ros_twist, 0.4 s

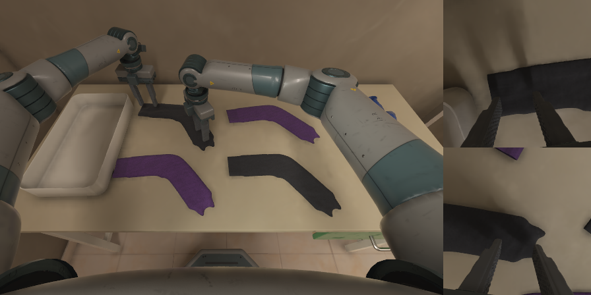R 596 76 851, 0 0 -100, -86 -51 0, 50. L 762 319 851, 0 0 -100, -8 -100 0, 50. Base. Head 0 55. Camera 129 2 1422, 57 0 -82, 0 -100 0

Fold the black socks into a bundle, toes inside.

right_twist: {linear: {x: 0.006, y: 0.002, z: -0.036}, angular: {x: 0.00, y: 0.00, z: 0.00}}
right_gripper: {position: 0.050}
left_twist: {linear: {x: 0.000, y: 0.001, z: -0.035}, angular: {x: 0.00, y: 0.00, z: 0.00}}
left_gripper: {position: 0.050}
cmd_vel: {linear: {x: 0.000, y: 0.000}, angular: {z: 0.000}}
head: {pan: 0.00, tilt: 0.00}
